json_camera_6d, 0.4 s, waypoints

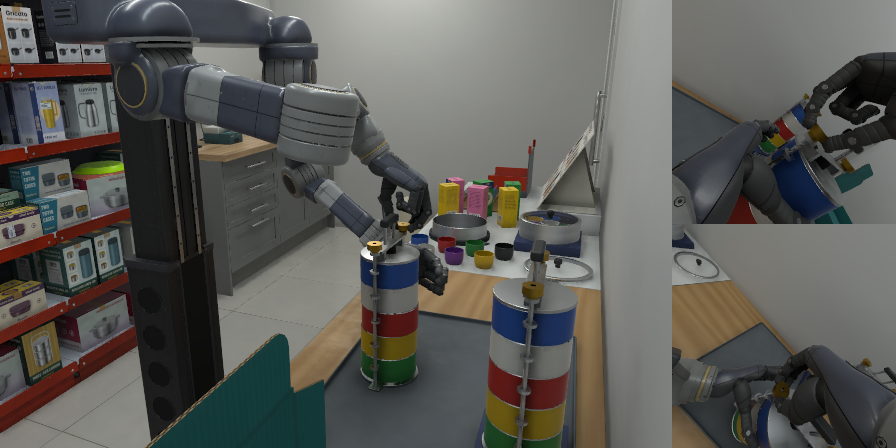R 125 -1 1014, -3 95 30, 99 7 -15, 15, tips 9 32 123, 24 61 125, 6 63 125, -10 40 62, -21 40 56. L 119 86 997, -39 28 -88, -92 -9 38, 96, tips 15 23 117, 21 -117 118, 4 -118 119, -12 -118 115, -28 -114 95. Base. Camera 575, -2 -96 -29
{"right": {"position": [0.125, -0.001, 1.014], "rotation": [0.160, -0.291, 0.943, 0.987, 0.072, -0.146], "gripper": 0.015, "thumb": [0.009, 0.032, 0.123], "index": [0.024, 0.061, 0.125], "middle": [0.006, 0.063, 0.125], "ring": [-0.010, 0.040, 0.062], "little": [-0.021, 0.040, 0.056]}, "left": {"position": [0.119, 0.086, 0.997], "rotation": [-0.026, -0.957, -0.290, -0.919, -0.091, 0.383], "gripper": 0.096, "thumb": [0.015, 0.023, 0.117], "index": [0.021, -0.117, 0.118], "middle": [0.004, -0.118, 0.119], "ring": [-0.012, -0.118, 0.115], "little": [-0.028, -0.114, 0.095]}, "base": [0.000, 0.000, 0.000]}

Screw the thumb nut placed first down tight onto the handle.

{"right": {"position": [0.124, -0.001, 1.014], "rotation": [0.505, -0.258, 0.824, 0.863, 0.174, -0.474], "gripper": 0.000, "thumb": [0.021, 0.051, 0.117], "index": [0.022, 0.051, 0.121], "middle": [0.006, 0.052, 0.120], "ring": [-0.010, 0.041, 0.058], "little": [-0.021, 0.040, 0.053]}, "left": {"position": [0.119, 0.086, 0.997], "rotation": [-0.026, -0.956, -0.291, -0.919, -0.092, 0.383], "gripper": 0.096, "thumb": [0.015, 0.023, 0.117], "index": [0.021, -0.118, 0.117], "middle": [0.004, -0.118, 0.119], "ring": [-0.013, -0.118, 0.115], "little": [-0.028, -0.115, 0.094]}, "base": [0.000, 0.000, 0.000]}
